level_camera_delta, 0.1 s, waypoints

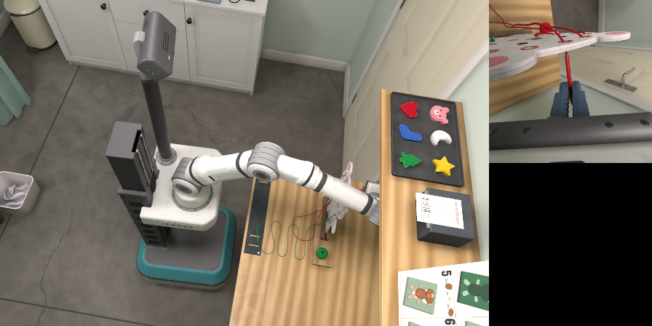R 513 1271 566, 14 76 64, 12 -65 75, 5. Base. Camera 1615, 6 89 46, 100 -7 0

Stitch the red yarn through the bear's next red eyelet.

R505500480528499496501 B500500500
